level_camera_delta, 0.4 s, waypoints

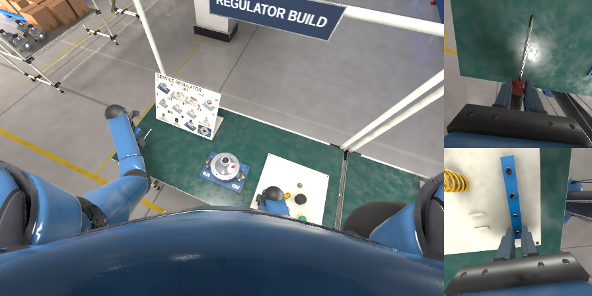R 208 920 137, 0 100 0, -35 0 -94, 17. L -425 777 421, 2 100 -6, 93 -4 -37, 27. Base. Camera 942, 0 89 45, 100 0 0

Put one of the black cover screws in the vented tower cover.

R500500500500500500483 L500500500500500500473 B500500500
